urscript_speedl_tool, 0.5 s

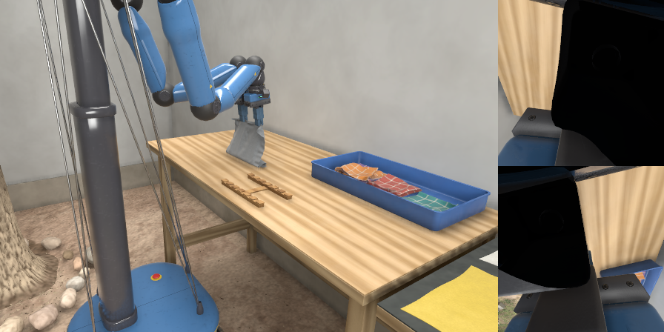R 45 311 1451, 10 99 6, 83 -12 54, 2. L -18 315 1546, 10 99 7, -83 12 -54, 2. Base. Camera 478, 0 32 95, 100 -1 0

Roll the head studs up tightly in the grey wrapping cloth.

speedl(in_tool([0.000, 0.063, 0.046, 0.04, 0.00, 0.00]), a=5) # right
rq_move(242) # right
speedl(in_tool([0.000, -0.062, 0.045, -0.03, -0.01, 0.00]), a=5) # left
rq_move(255) # left
set_base([0.000, 0.000, 0.000])
